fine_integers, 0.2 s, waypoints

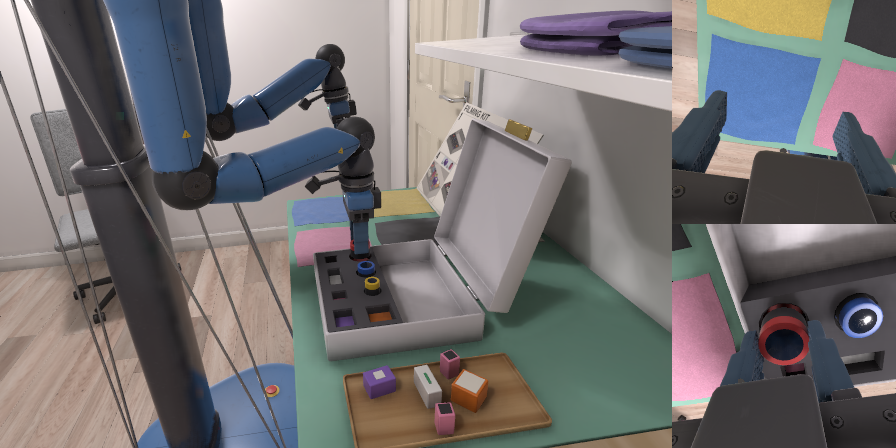R 347 -73 91, 0 0 -100, 0 -100 0, 41. L 371 290 203, 10 0 -99, 0 -100 0, 94. Base. Camera 228 -870 517, 8 90 -43, 99 -12 -6
34657,-7256,9128,-31414,67,50,4056,37101,28962,20259,31359,-48,1630,9400,0,0,0

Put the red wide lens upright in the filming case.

34611,-7241,8651,-31416,65,30,3690,37099,28958,20260,31359,-48,1627,9400,2,3,2
